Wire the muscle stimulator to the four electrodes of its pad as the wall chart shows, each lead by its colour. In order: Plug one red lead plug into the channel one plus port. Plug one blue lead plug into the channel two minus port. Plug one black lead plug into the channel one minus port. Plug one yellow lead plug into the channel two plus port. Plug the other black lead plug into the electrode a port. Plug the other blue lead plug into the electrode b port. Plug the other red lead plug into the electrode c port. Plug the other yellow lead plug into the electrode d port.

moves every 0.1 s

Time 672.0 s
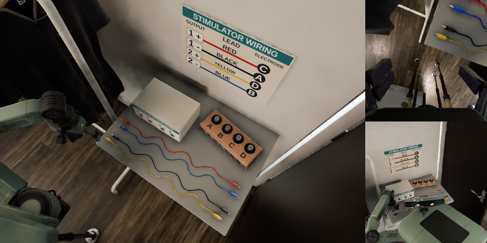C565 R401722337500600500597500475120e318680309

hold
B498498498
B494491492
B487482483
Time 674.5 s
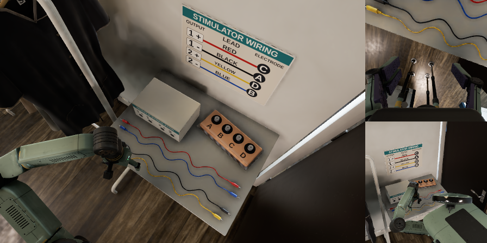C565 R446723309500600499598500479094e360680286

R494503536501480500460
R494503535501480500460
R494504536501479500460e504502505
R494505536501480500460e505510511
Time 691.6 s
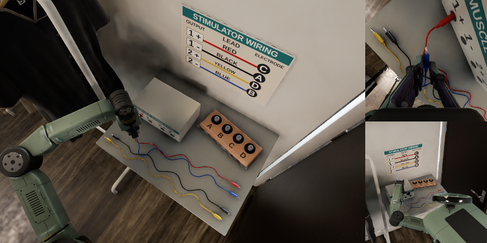C565 R451735346500600500593500536011e374684300

R525497481499521500500
R525498481500520499500e512499506
R526499481500520499500
R526500481500521499500
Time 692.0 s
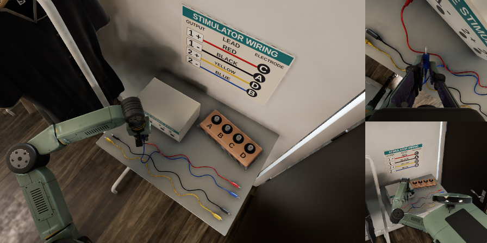C565 R462734338500600500600500508011e379684303

R526500482500521500500
R527501484500520500500
R528503487500520500500
R528507492500521500500
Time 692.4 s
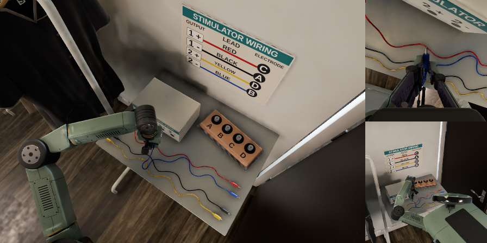C565 R473734331500600500598500478011e387686307

R524512501500520500500
R519517511500520499500
R514519516500518499500
R510518516500515499500
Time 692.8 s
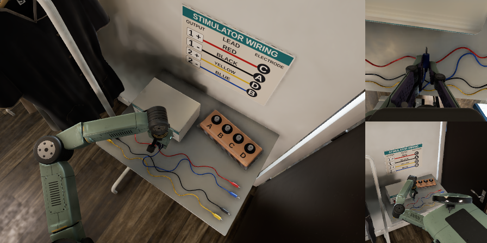C565 R480740334500600500589500454011e395691311

R507512511500509500500
R503506505500504500500
hold
hold
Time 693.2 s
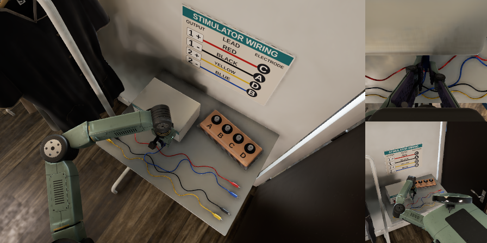C565 R483744337500600499583500444011e397694313

hold
R501499502
R502499503
R503499504
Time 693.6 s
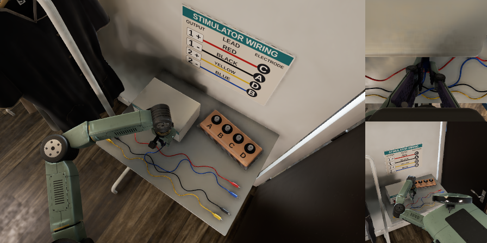C565 R483744338500600499583499444011e397694313

R504500505501500500500
R504500506
R504500505
R504500506
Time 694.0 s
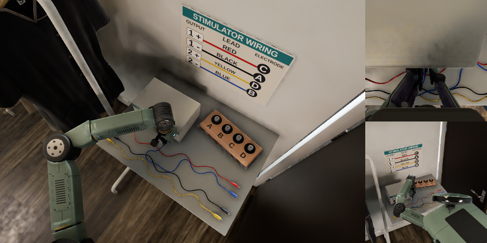C565 R485744340500600500583500444011e399694313

R505500507
R506499509
R507499510
R506500509
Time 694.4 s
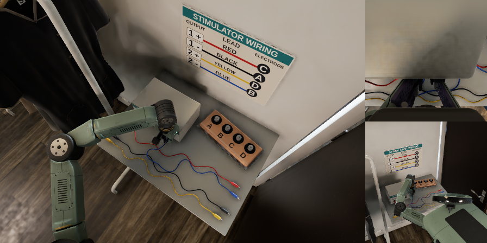C565 R486744342499600499583500444011e402694314

hold
R501500502
R499500500
R499499499
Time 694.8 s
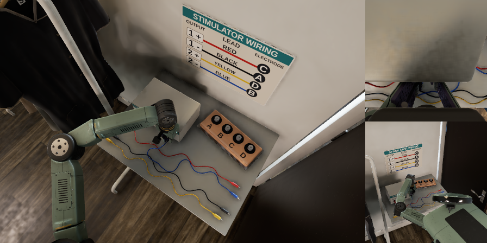C565 R486744343500600500583500444011e402694314

hold
hold
R499499499500500500517
hold
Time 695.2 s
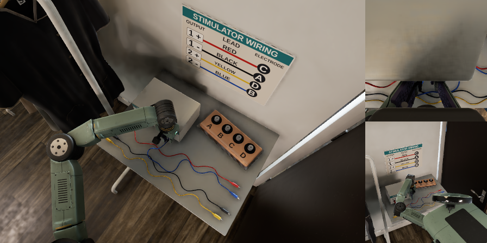C565 R486744343500600500583500444014e401694314

hold
hold
hold
hold
R499494500500499500500
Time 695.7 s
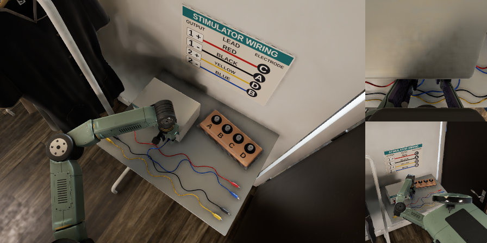C565 R486744342500600500583500444028e401694313

R497484498500496500500
R492476497500491500500
R486475496500486500500
R481478496500482500500
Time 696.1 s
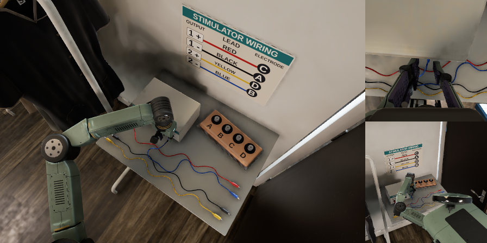C565 R483736341500600500589500454028e399690312

R477481495500480500500
R473486495499479500500
R470491496499479500500
R469494497499480501500e474489486
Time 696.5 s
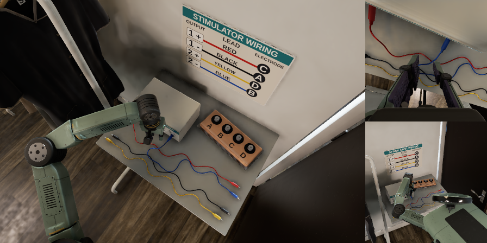C565 R472729339501600500598499482028e389685307

R469496497500480501500
R469498497500480500500
R470499499500480500500
R469501501499480500500
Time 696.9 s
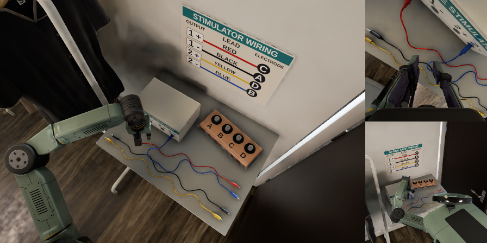C565 R460728338500600501599500511028e378682301

R469502502499480500500
R469503503500480501500
R469504505500480501500
R470506507500480500500
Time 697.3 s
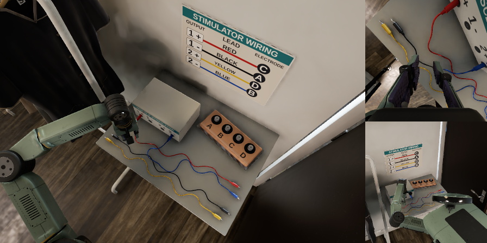C565 R447729339500600500592500539028e369681295

R471508509500479500500
R472509511500479500500e484506491
R473510512500480500500e485515496
R473513512500480500500e486515496
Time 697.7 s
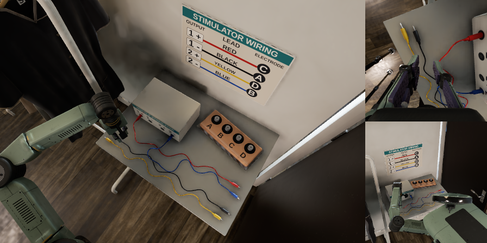C565 R435733343500600500577500564028e362684291

R476516511500480501500e489509495
R480518508500482501500
R487519506500486500500
R493516503500491500500
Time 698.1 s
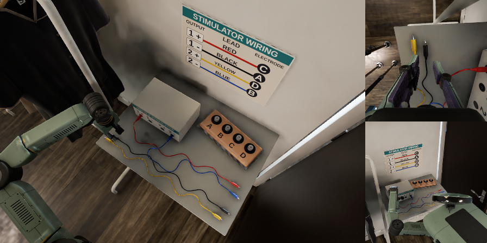C565 R427740347500600500558500581028e358688289

R497508501500496500500
hold
hold
hold
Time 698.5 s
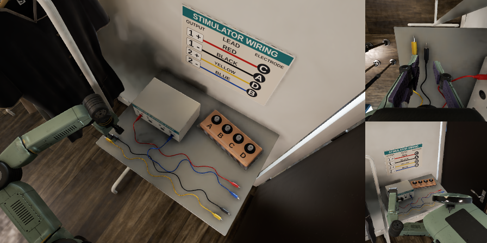C565 R426742347500600500555500583028e357688289

R501510502
R502520503
R502524502
R501519500
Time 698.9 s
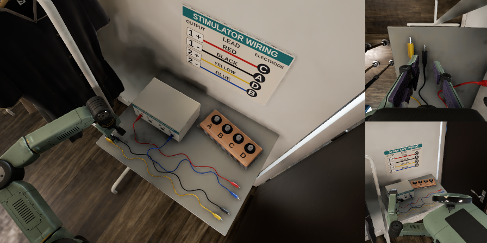C565 R426749348500600500556500583028e357691290

R500512499
R500507500
hold
hold
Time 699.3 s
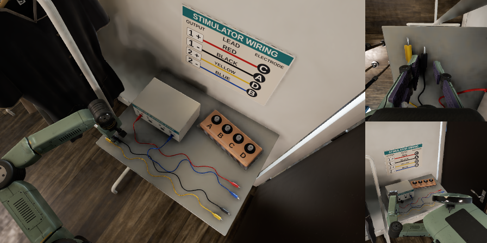C565 R427752348500600500555500583028e357693290

hold
R499500500500499500472
hold
R500500500
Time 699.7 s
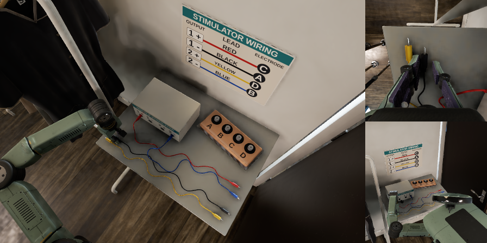C565 R426752348500600500555500584025e357693290

hold
hold
hold
hold
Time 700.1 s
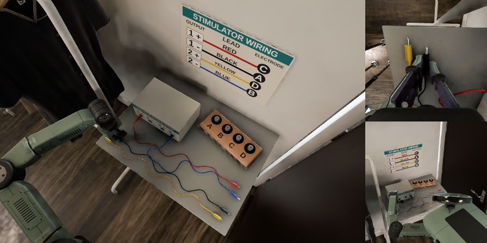C565 R427752348500600500555500584011e357693290

hold
R500497500500502500500
R500490500500505500500
R501483500500509500500
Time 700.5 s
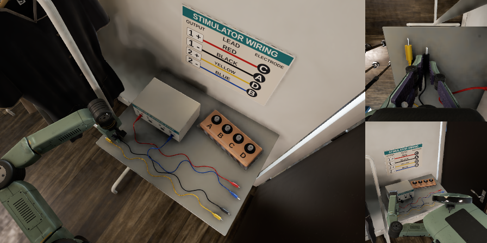C565 R427751348500600500557500582011e357692290

R503479499500514500500
R505480499500518500500
R506481499500519500500
R508482499500520500500
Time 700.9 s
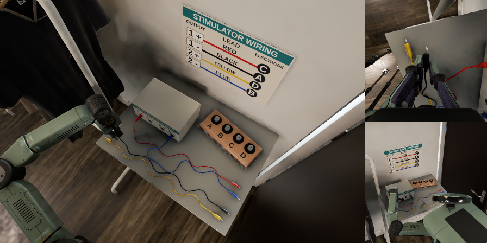C565 R428742348500600500575500566011e358690291

R511483499500520500500
R514485498500520500500
R516488498500520500500
R518491497500520500500
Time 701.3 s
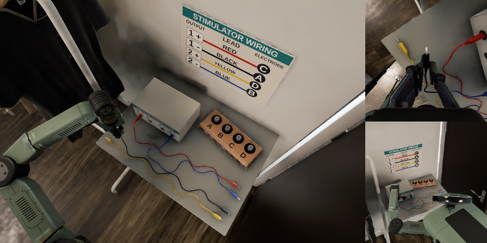C565 R434736347500600500591500542011e362689293

R519494497500519500500
R520496497500520500500
R520498498500520500500
R520499499500520500500
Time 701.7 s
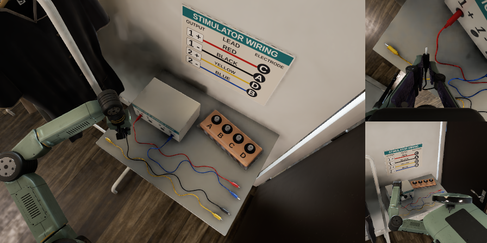C565 R442734346500600500599500514011e367690298

R520500500500519500500
R520502502500520500500
R519505505501520500500
R516509508501520500500
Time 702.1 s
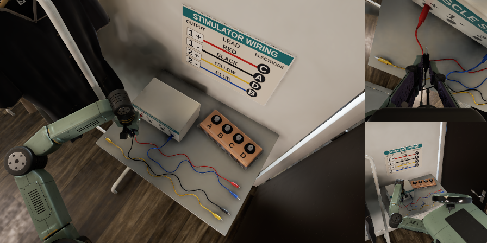C565 R450735347500600500599500485011e373692302

R513511510500519500500
R510512512500519500500
R509514512500520499500
R508514512501519499500
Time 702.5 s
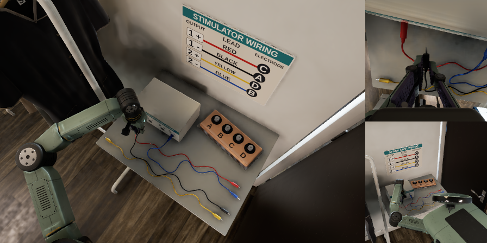C565 R455740352500600500591500458011e378696306

R507513511501515500500
R506510508500510500500
R503505504
R501501501
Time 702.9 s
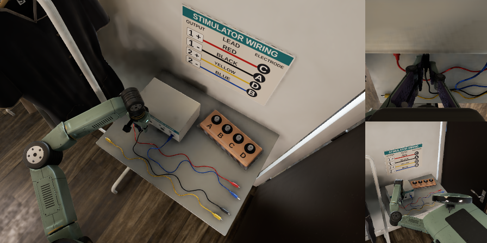C565 R457744355500600500583499444011e381699308

R500500500501500500500
R500500500
hold
hold
R501499501
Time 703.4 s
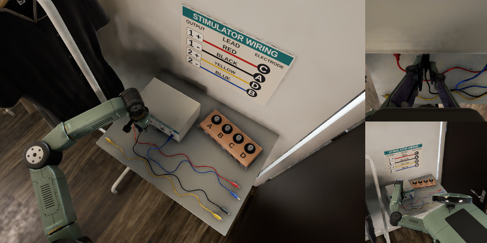C565 R457744355500600501583500444011e381699308

R502499503
R504500505
R504500506
R504500505
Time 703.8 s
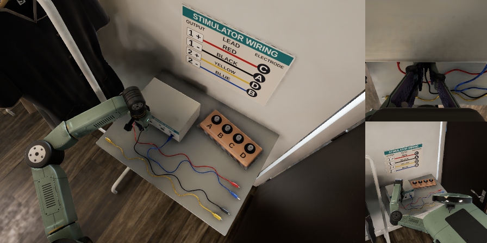C565 R458744357500600500583500444011e383699309

R504500505
R504500506
R505500508
R507499510
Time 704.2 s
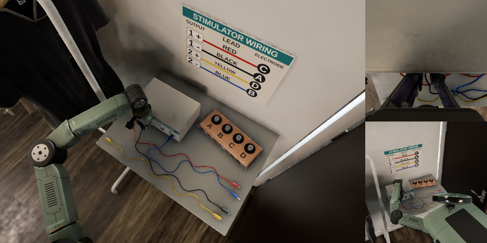C565 R460744359500600500583500444011e385699310

R507499510
hold
R503500504
R500500501
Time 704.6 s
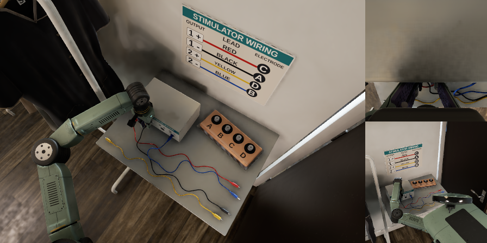C565 R461744360499600499583500444011e387699311

R499500499
hold
R499499499
hold
hold
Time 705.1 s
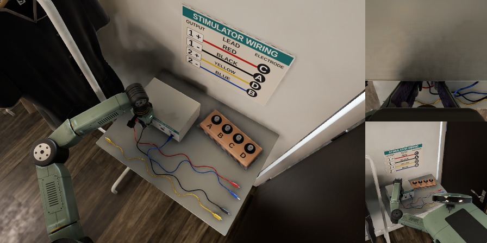C565 R461744360500600501583500444011e386699311

R499499499500500500517
hold
hold
hold
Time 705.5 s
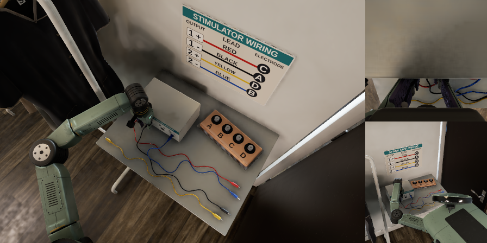C565 R460744360500600501583500444026e386699310

hold
hold
R500496499500499500500
R498487498500497500500
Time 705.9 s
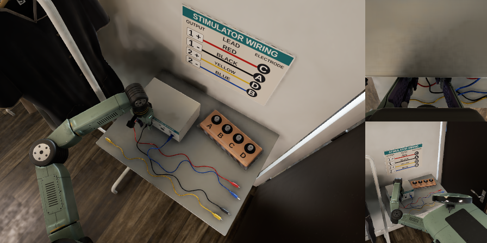C565 R460743360500600500584500445028e386699310

R495479496500493500500
R492477494500487500500
R490480492499482500500
R487482491499480500500
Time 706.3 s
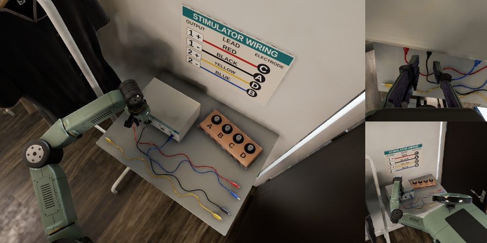C565 R457734357500600500593500463028e384694308

R484485490500480500500
R482488489500480500500
R480491488499480500500
R479494488499480500500
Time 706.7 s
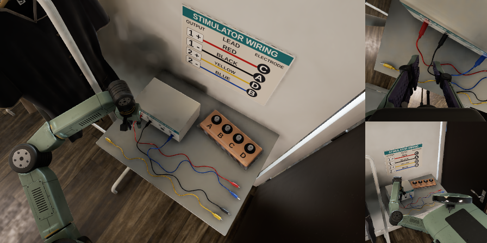C565 R450729353501600501599500488028e377690304

R479497488500480500500
R478498488500480501500
R478499489499480500500e481492484
R478500490499480500500
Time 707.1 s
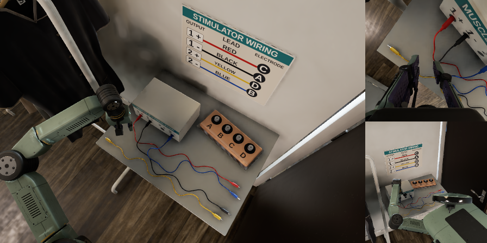C565 R440728347500600501598499520028e369687298

R477502491499480500500
R477503491500480500500
R477505493500480500500
R477507495500480500500
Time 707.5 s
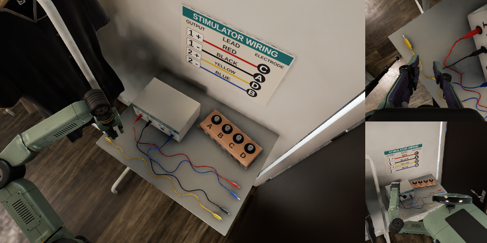C565 R431730344500600501588499547028e361686290

R478509497499480500500
R479512499499480500500
R480514500499480500500
R482517500500480500500
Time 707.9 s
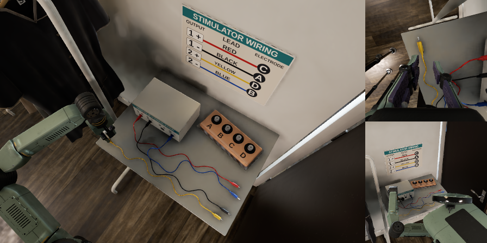C565 R422735343500600500571500570028e355687285

R486519500500481500500
R491519500500485500500
R496515500500490500500
R499509500
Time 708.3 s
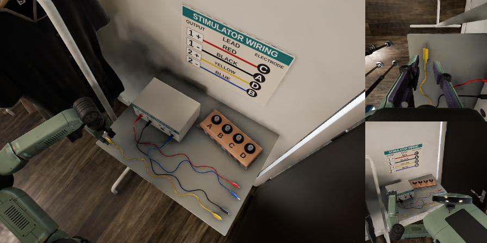C565 R419742343500600500557500582028e352689283

hold
hold
R500509500500501501500
R499519500
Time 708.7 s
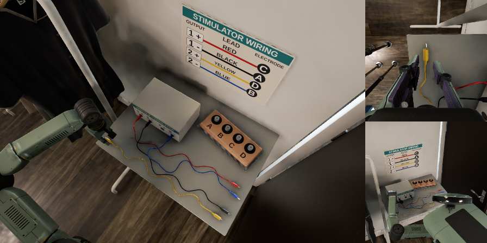C565 R419745343500600500557500582028e352689283

R499523500500501500500
R500519500
R500512499
R500507499
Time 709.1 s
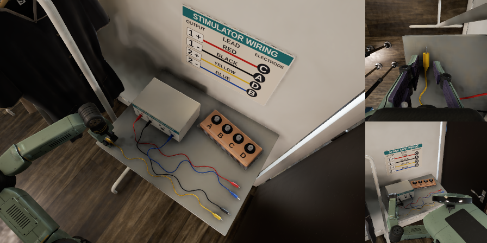C565 R419752343500600500557500582028e351693284

R500503500
hold
hold
hold
R500500500500500500472
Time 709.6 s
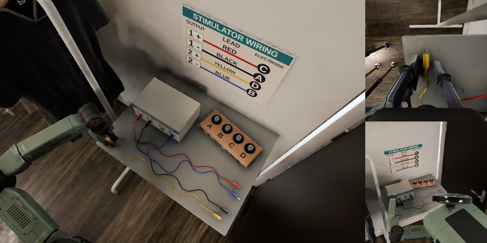C565 R419752343500600500557500582028e351693284

hold
hold
hold
hold
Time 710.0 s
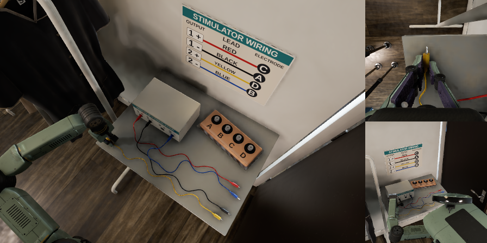C565 R419752343500600500557500582011e351693284

hold
hold
hold
R500495500500502500500
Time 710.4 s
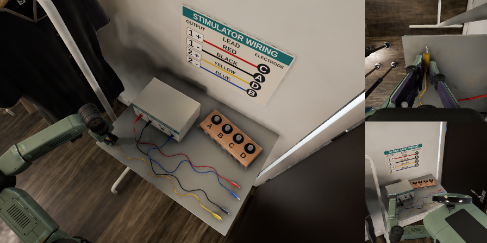C565 R419752343500600500557500582011e351693284

R501486500500505500500
R505478499500509500500
R509475498500514500500
R514476497500519500500
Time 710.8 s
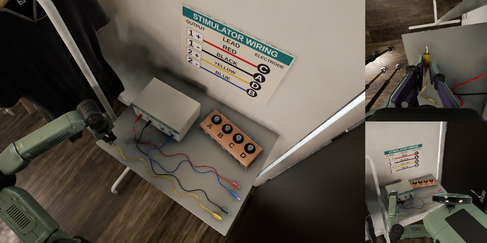C565 R421743343500600500569500572011e352691284

R519479497500520500500
R523482496500520500500
R525486495500520501500
R526490494500520500500
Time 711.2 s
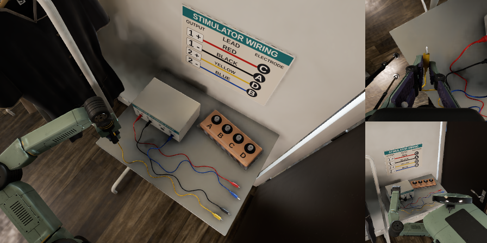C565 R431736341499600500587500549011e357689288

R528493494500520500500
R528495495499519500500
R529496495499519500500
R529497495500520499500
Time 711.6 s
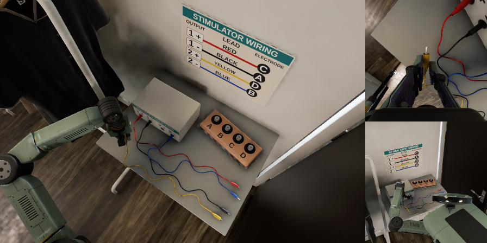C565 R441734339500600500597501526011e364689295

R528498495501520499500
R529499495500520500500
R529499496500519500500
R530500497500519500500
